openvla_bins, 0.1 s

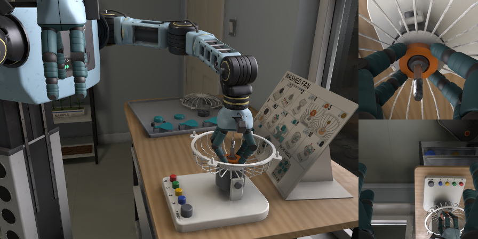R -175 -63 493, -1 94 35, -25 -34 91, 112, tips 19 -66 131, 19 66 131, -19 66 131, -19 -66 131. L 134 94 783, 0 94 35, -100 0 -1, 25, tips 19 21 130, 19 -20 131, -19 -20 131, -19 21 131. Base. Camera 483, 1 -94 -34

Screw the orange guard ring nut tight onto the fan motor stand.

128 128 128 128 128 128 255 128 128 128 128 128 128 128 128 128 128 128 128 128 128 128 126 169 144 22 128 128 128 128 128 128 128 128 128 128 128 128 128 128 128
